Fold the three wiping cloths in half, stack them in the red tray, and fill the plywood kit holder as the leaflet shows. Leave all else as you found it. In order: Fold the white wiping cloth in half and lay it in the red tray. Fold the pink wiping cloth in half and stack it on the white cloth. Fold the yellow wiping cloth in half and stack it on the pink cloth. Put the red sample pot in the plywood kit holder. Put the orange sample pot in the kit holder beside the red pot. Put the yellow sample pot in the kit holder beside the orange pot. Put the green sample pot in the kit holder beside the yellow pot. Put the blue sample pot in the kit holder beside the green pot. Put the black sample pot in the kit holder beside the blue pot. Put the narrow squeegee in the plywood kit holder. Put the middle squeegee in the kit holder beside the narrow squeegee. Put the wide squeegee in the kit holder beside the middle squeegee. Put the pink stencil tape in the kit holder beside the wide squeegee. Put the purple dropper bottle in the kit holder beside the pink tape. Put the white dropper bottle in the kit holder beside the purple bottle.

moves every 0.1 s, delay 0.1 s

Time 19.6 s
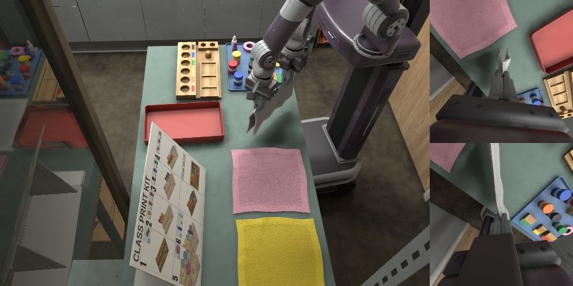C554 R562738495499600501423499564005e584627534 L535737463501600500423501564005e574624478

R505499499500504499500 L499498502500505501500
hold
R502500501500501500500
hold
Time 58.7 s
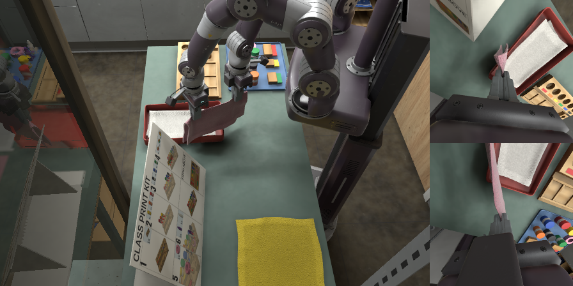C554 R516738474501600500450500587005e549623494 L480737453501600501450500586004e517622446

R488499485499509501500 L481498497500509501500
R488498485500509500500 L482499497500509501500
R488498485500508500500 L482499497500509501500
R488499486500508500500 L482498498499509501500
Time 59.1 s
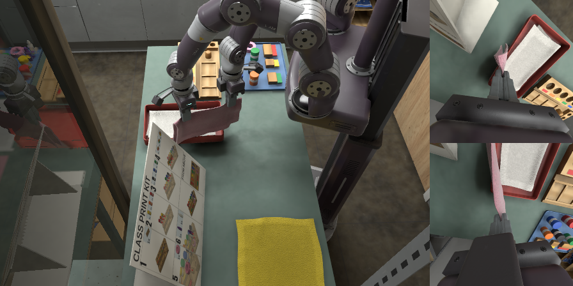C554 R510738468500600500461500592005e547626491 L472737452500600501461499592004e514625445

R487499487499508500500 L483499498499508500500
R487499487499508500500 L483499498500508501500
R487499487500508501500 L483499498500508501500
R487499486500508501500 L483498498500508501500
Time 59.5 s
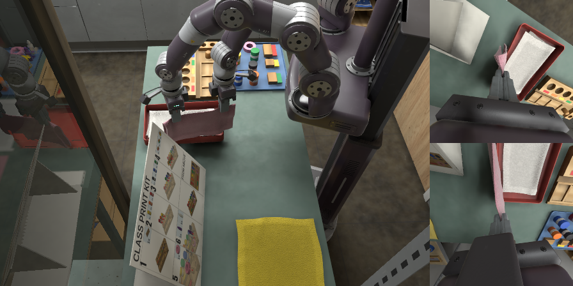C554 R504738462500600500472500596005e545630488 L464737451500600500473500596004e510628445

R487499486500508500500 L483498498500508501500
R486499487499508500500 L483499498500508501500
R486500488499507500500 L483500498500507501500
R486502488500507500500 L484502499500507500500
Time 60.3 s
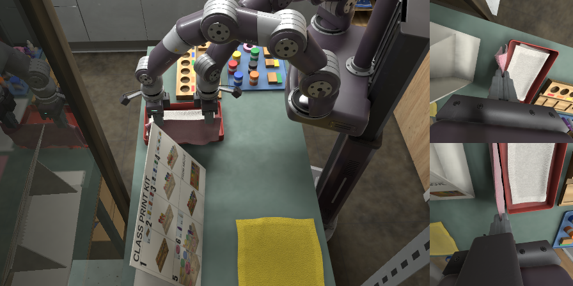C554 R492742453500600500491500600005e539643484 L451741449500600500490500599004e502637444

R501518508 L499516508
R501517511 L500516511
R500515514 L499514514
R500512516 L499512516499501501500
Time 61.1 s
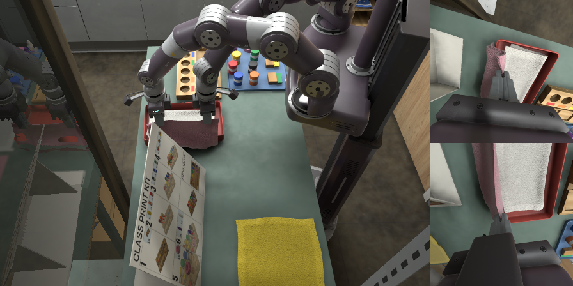C554 R491754464500600498491502600005e535647488 L450753460500600498490502600004e499647452

R499509519499500500500 L500509518
R499509518498500500500 L500509518499501500500
R500510518 L499509517498501501500
R500510517498501500500 L499510517
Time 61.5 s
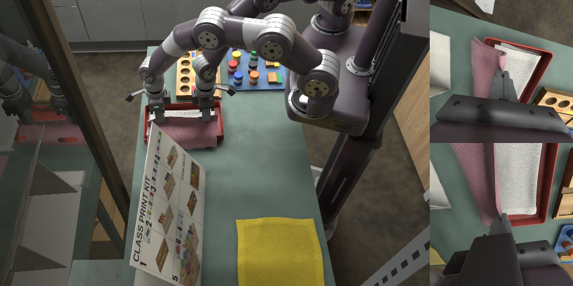C554 R491758472500600496490504599005e532648493 L449757468500600496491504600004e498652457

R499510517 L500510517498500500500
R499510517498500500500 L500510517498500500500
R500510517498500500500 L499510516498500500500
R499510517497500500500 L499510516498500501500
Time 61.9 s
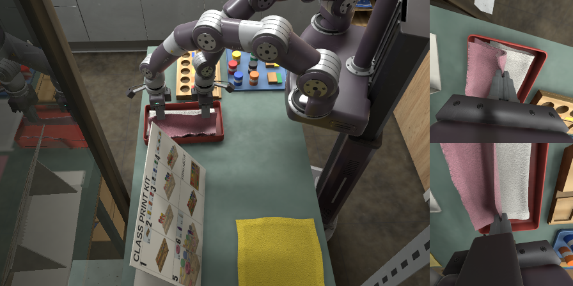C554 R490763479500600493491507599005e530650497 L449762475500600493491507599004e498658462

R499510516497500500500 L500510517497500501500
R499511517497500500500 L500510517497500500500
R500510516497500500500 L500511516497501500500
R499509515497501501500 L500510514497501500500
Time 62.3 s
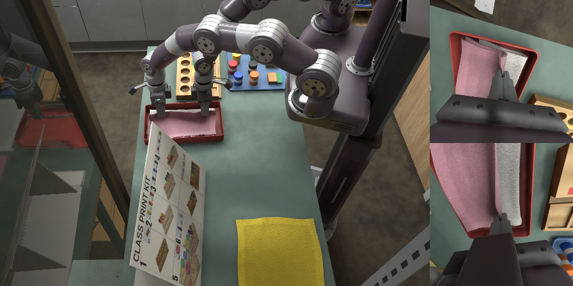C554 R490768485501599489490511599005e528653503 L448767482500599489491511599004e498666467

R499508513497501501500 L500508512
R500505509498500500500 L500505509498500501500
R501503505 L501503506
R501501502
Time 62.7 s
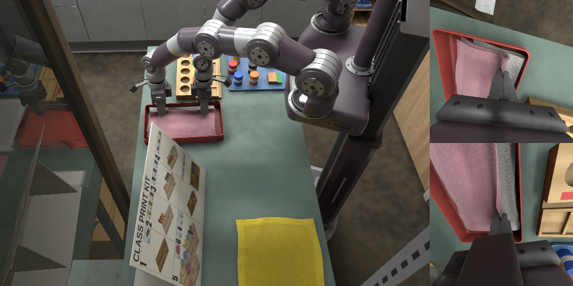C554 R489771489500599486491514599005e526655506 L447770486500599486491514599004e498671470

hold
hold
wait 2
R501499501500500500510 L501499500500500499510
R501499501500500500514 L501499501500500499514
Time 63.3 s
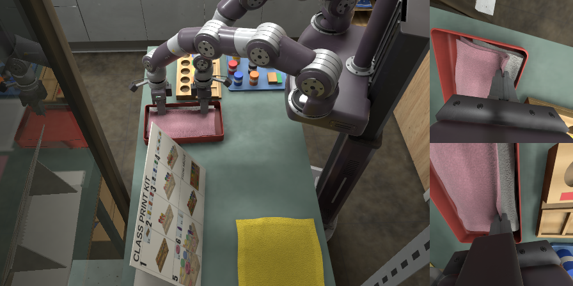C554 R489771489500599486491514599005e526655506 L448770486500599486491514599004e498672470

R501498502
R501496502500500500506 L501497502500500500506
R501489503501500500500 L501489503501500500500
R501482505502500500503 L501481505503500500503
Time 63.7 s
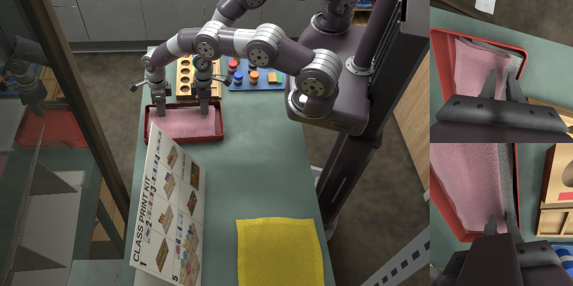C554 R489770490501599487491513599025e527654506 L448769486501599486491514599024e498671470

R502476505504500500500 L502475504504499500500
R503473503505499501506 L502472501505499500506
R505473501506497501500 L505472496505497500500
R508475499506494500506 L508475490505494500506
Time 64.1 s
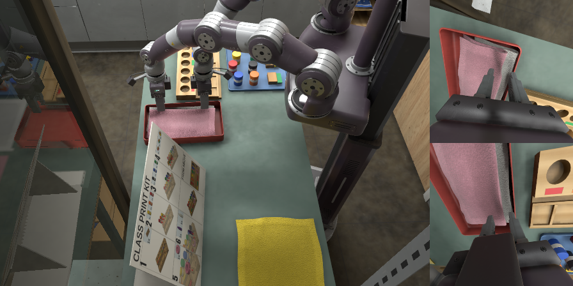C554 R489760492500600492489508599034e530644505 L448759487501600493490507599033e499659468

R510478498505492500500 L510478485504491501500
R511482497504490500503 L513481483504490500503
R512486497503489500500 L515485481503489500500
R513489497502488500500 L516488480501488500500
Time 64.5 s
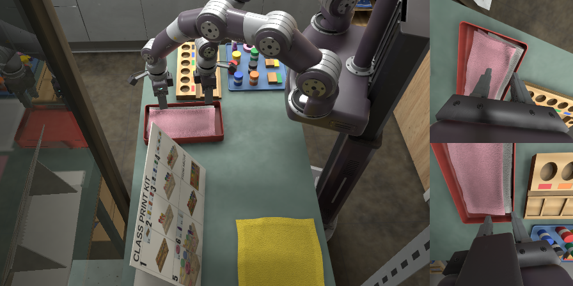C554 R493751491500600499477501597043e534637503 L452751481500600499477501597042e502647462

R513492498501487500500 L517491479500487500500
R512494498500486500504 L519493479500486499504
R511495498500486500500 L520495479500486499500
R510496498500486500500 L520495479499486500500
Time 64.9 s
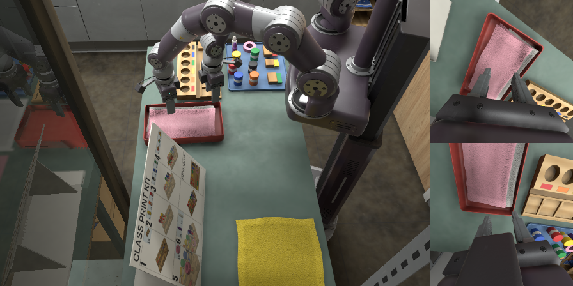C554 R498748489500600500459500591047e537634502 L459747472501600501458500591046e505639457

R510496498500486500500 L520496479499486500500
R510496498500486500500 L520496480499486499500
R509497498500486500500 L521496481499486499500
R508497499500486500503 L522496482500486500503
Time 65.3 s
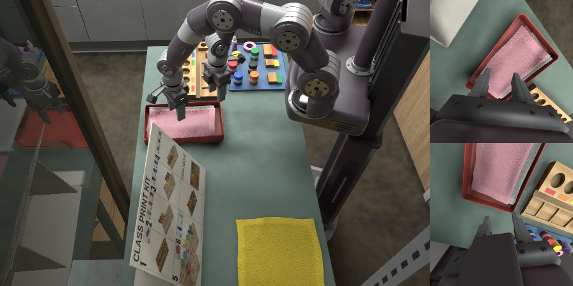C554 R502747488500600500441500581047e539632501 L467746463501600500441500580046e508633452

R508497498500486500500 L522497483500486500500
R507497498500486500500 L522497483499485500500
R507498498500486500500 L522497484499486500500
R506498498500485500500 L523497484499486500500
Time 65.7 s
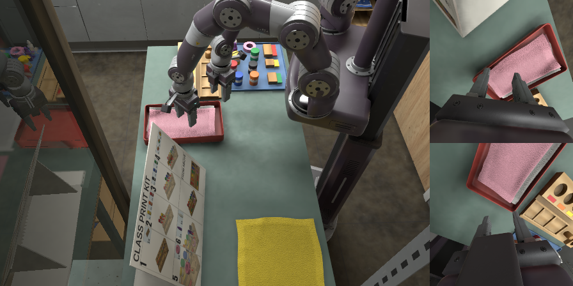C554 R504746487500600500425500567050e540630501 L476745455500600500425500566049e513628448

R506498498500485500500 L523498485500486499500
R505499498500486500500 L523498486500486499500
R505499497500487500500 L522499487499487500500
R505499497500488500500 L520499489499488500500
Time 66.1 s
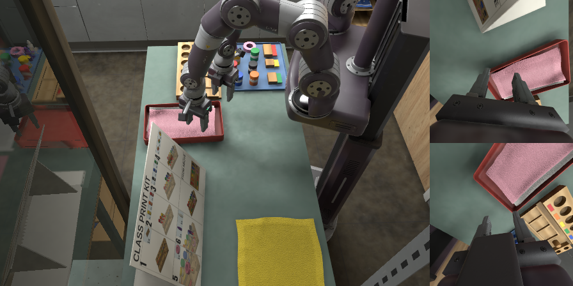C554 R506746486500600500413500549050e541630500 L485745449501600500413500549049e516625444

R504499498500490500500 L517499492500490500500
R503499499500493500500 L513498494500492500500
R502499499500495500500 L509498496499495500500
R501500500500497501500 L506499497499497499500
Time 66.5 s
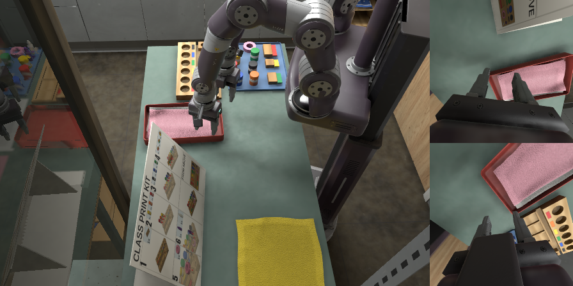C554 R507746485500600500407500537050e542629499 L491745445500600500407500537049e518623443

R501500500
R501499500499500500500 L502499500
L502499501
R501499501500500500500
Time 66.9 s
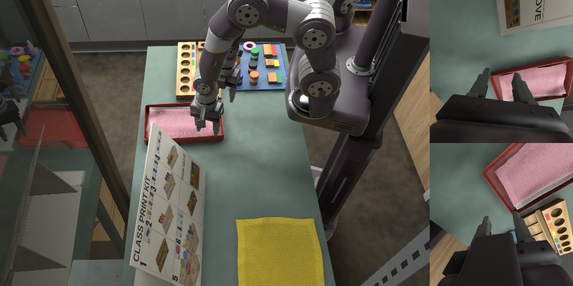C554 R507746484500600500407500536050e542629499 L492745445501600500406501535049e518623442

hold
hold
hold
hold
B499501501
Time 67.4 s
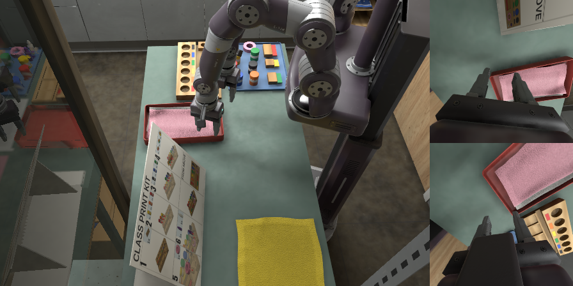C554 R507746485500600500407500535050e542630499 L492745445501600500406501535049e518623442

B498503502
B498504503
B497504503
B496505503
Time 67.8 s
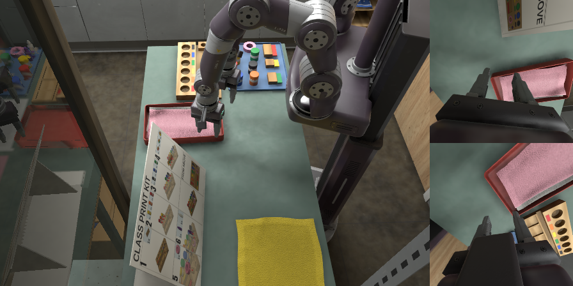C554 R508746482500600500406500535050e542629497 L493745442501600500406501535049e519623440

B496506504
R502499501 B496507505
B495507506
B494508506
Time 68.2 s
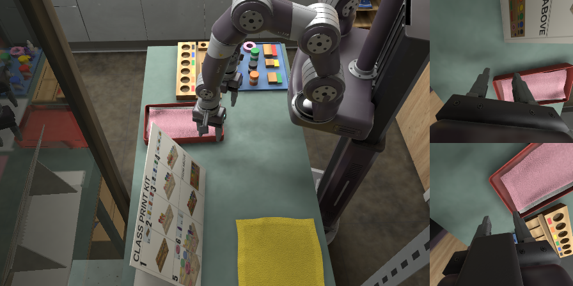C554 R508746478500600500406500534050e542629493 L494745438501600500406501533049e521623436

B494508506
B494508506
B494509506
B494509506
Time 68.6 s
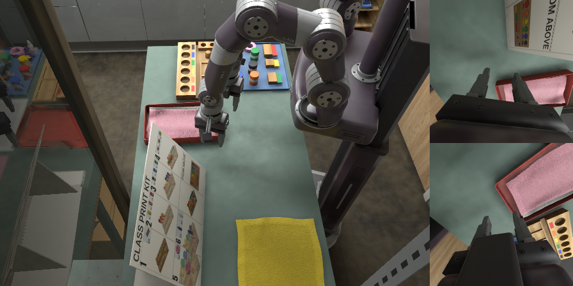C554 R510746472500600500405500532050e543629488 L496745432501600500405501532049e523623430

B494509507
B494509507
B494509506
B494508506
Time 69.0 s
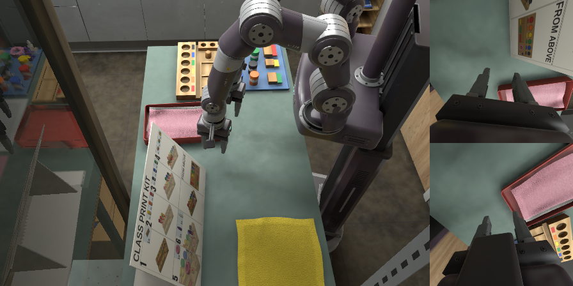C554 R511746466500600500405500530050e544629483 L498745425501600500405501530049e525623425

B494508506
L501499501 B495508506
B495507505
B496506505
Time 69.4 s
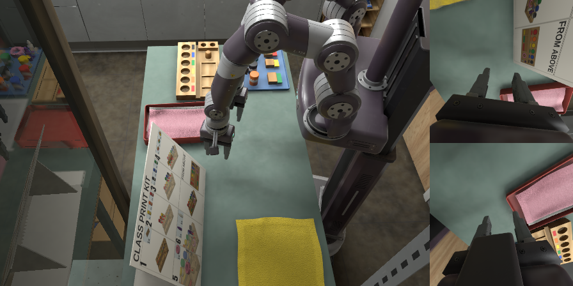C554 R512746461500600500404500528050e545629478 L500745420501600500404501528049e527623420

B496505504
B497505503
B497504502
B498503502
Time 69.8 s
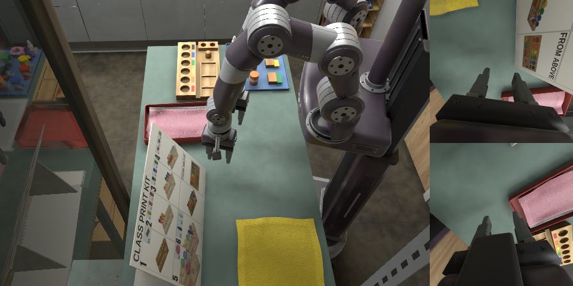C554 R513746458500600500404500527050e546629475 L502745417501600500404501527049e528623417

hold
hold
hold
hold
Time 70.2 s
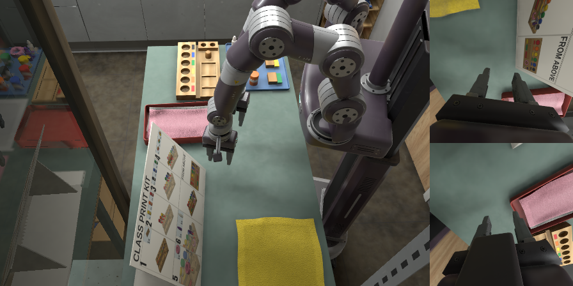C554 R513746457500600500404500527050e546629474 L502745416501600500404501527049e528623416

hold
hold
hold
hold
hold
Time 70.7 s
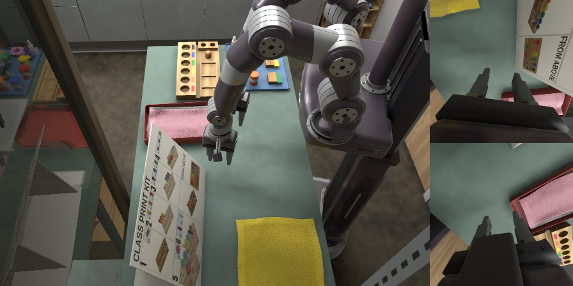C554 R513746457500600500404500527050e546629474 L502745416501600500404501527049e528623416

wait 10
B498500502
B495499504
B492498506
B491498507
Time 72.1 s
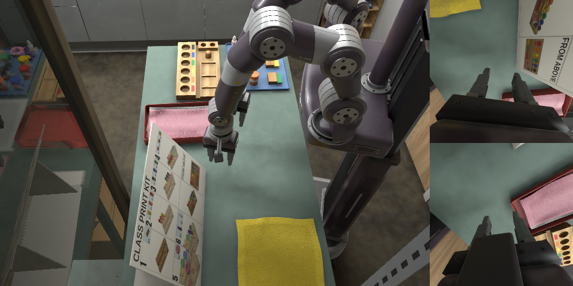C554 R515746456500600500404500526050e548629474 L504745415501600500403501526049e530623415

B492499506
B495500504
hold
hold
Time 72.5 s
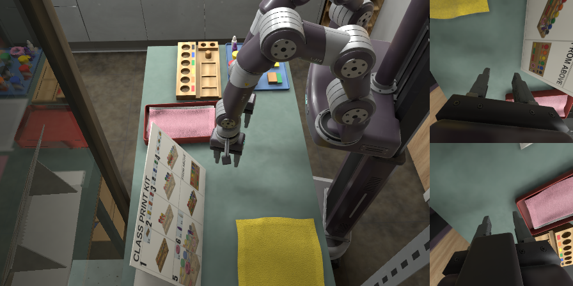C554 R518746455500600500403500525050e550630473 L507745413501600500403501525049e533623414

hold
hold
hold
hold
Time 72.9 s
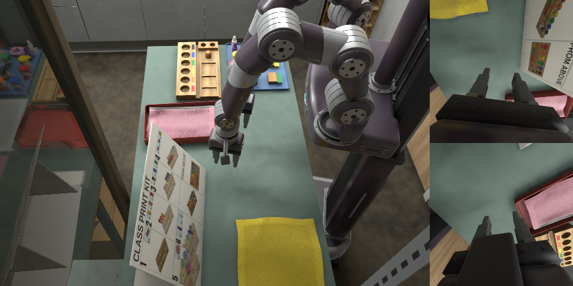C554 R517746455500600500403500525050e550629473 L507745413501600500403501525049e533623414

hold
hold
hold
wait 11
B498499500
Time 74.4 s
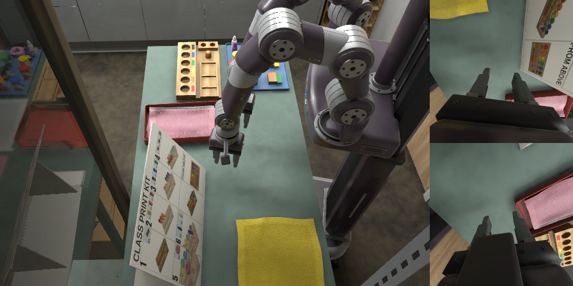C554 R517746455500600500403500525050e550629473 L507745413501600500403501525049e533623414

B490495500
B478487500
B465479500
B455474500
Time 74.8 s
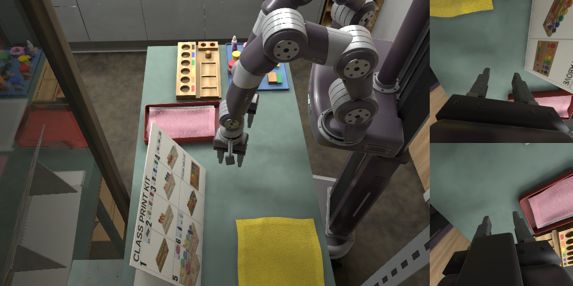C554 R526746457500600500403500525050e559629476 L515745416501600500403501525049e543623417

B450472500
B452473501
B459476501
B469482500
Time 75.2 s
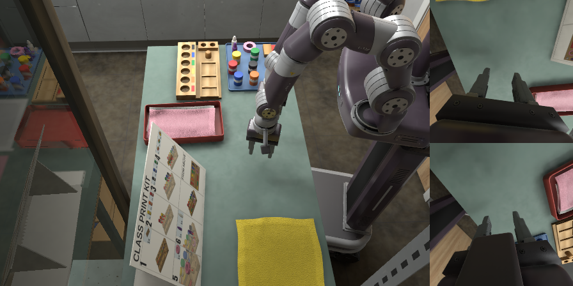C554 R549746464500600500403500525050e581630482 L539744423500600500403501525049e564623423

B483490500
B494500502
B499512506
B499524512
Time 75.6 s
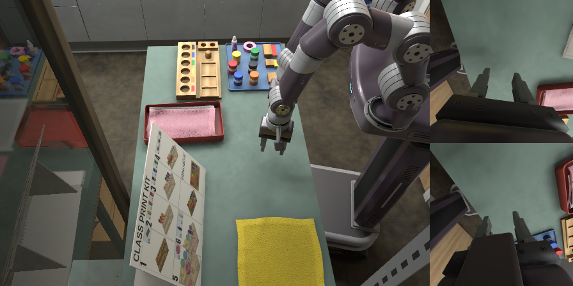C554 R553746464500600499403500524050e585630481 L543744423501600499403501524049e569623422

B498536519
B496547525
B494555529
B493560531
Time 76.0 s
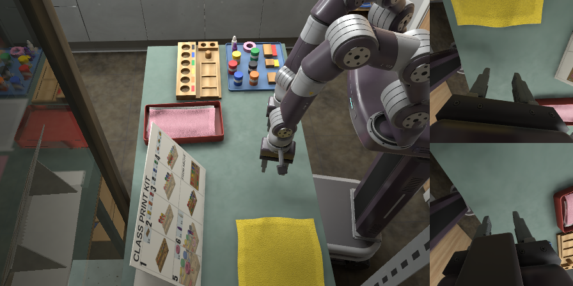C554 R551746439500600500402500518050e582629459 L544745397501600500402501517049e570623399

B494564533
B494564534
B494561533
B494556530
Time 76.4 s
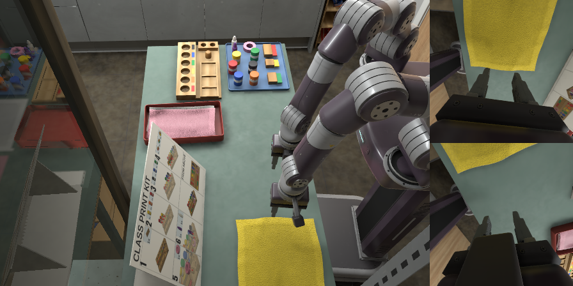C554 R551746403500600500400500508050e581629427 L548745360501600500400501508049e574623366

B495549526
B496540521
B498529516
B499516509
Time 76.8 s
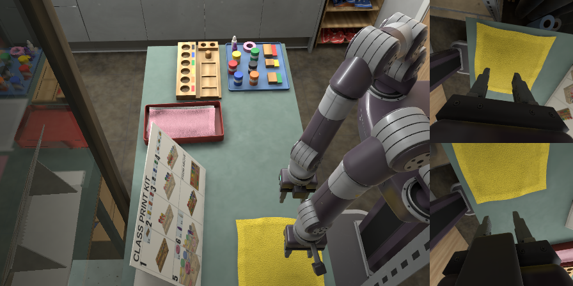C554 R554746379500600500400500501050e581629405 L554745337501600500400501501049e579623344

hold
hold
hold
hold
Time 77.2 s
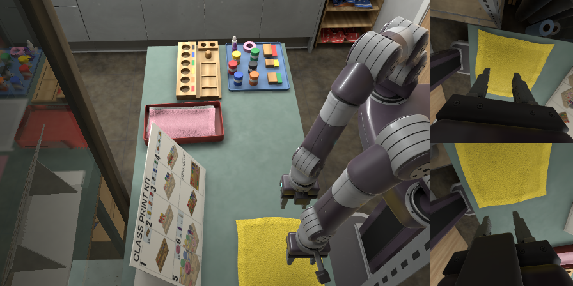C554 R554746379500600500400500501050e581629404 L554745336501600500400501501049e579623343

hold
hold
hold
hold
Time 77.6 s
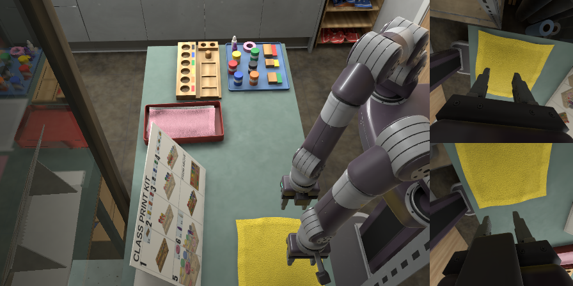C554 R554746378500600500400500501050e582629403 L554745335501600500400501501049e579623342

R499501500 L499501500
R497504498 L497504498
R494510494 L494510495
R492515492 L491515493
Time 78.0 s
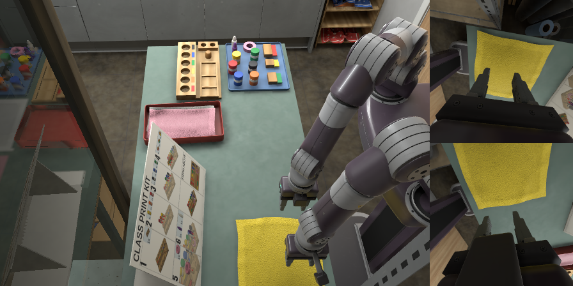C554 R553748377500600500400500501050e580632402 L552747334501600500400501501049e577625341

R490520491 L489520492500500501500
R489523491 L489523492
R490525492 L490525493
R492526493 L492526494
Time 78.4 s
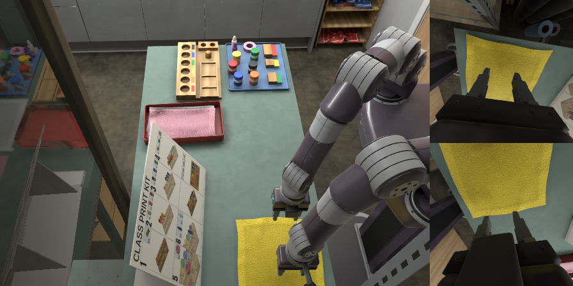C554 R548758373500600500400500501050e576642398 L548757330501600500400501501049e571635338

R495527496 L495527496
R497528498 L497527497
R499525499 L499525499
R501522500 L500521501
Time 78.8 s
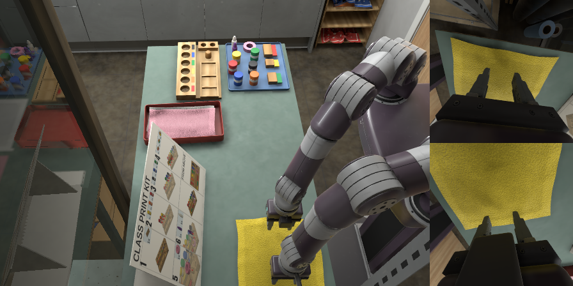C554 R546770371500600500400500501050e573653396 L546769329501600500400501501049e566645335

R501515501 L500515501
R501509501 L501508501
L501503501
R501500501
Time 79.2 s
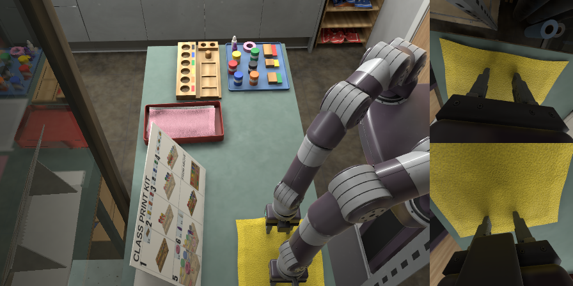C554 R546775371500600500400500501050e573657395 L546774329500600500400500501049e565650335

L501499501
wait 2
R501500501 L501500501
R501501501
R501502501 L501501501
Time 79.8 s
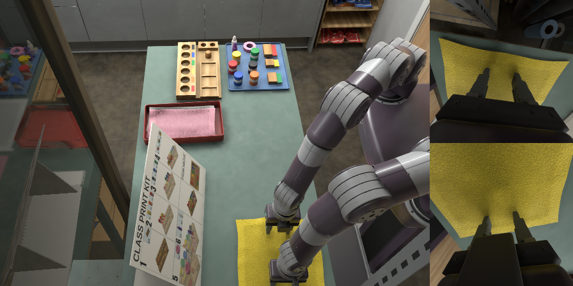C554 R546775371500600500400500501050e573657395 L546774329500600500400500501049e565650335

R501502501
R501502501 L501501500
R501502501 L501501501
R501502500 L501501501
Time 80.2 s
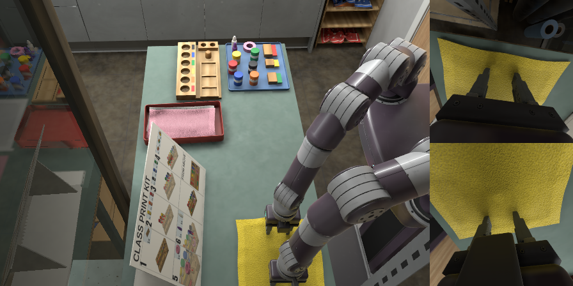C554 R546776371500600500400500501050e572658395 L546775329500600500400500501049e565651335

R501502501 L501501501
L501501501
L501502501
hold
